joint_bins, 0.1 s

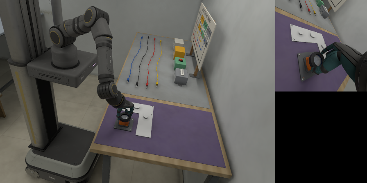R joints 16 52 -32 92 -105 -65 49, 469 -202 51, 1 0 -100, 71 71 0, 34, tips 13 6 105, 14 69 105, 5 37 55. Torso joints 577. Base. Camera 603 -883 701, -11 80 -58, 97 23 13

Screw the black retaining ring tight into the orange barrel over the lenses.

121 119 129 145 151 154 140 60 128 128 128 128 128 128 128 128 127 128 128 128 128
